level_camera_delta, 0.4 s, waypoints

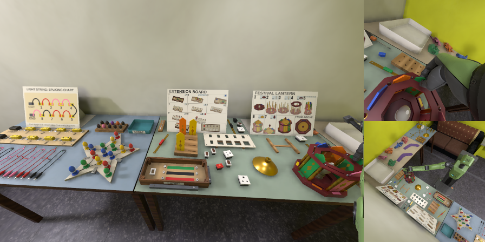R 728 413 318, 6 99 10, 100 -5 -6, 0, tips 15 39 124, 23 53 125, 7 53 125, -11 43 56. Base. Camera 1348, 0 58 82, 100 0 0

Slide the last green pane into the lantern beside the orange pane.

R500502500500500500507t500495501i500505500m500505500r500500500 B500500500
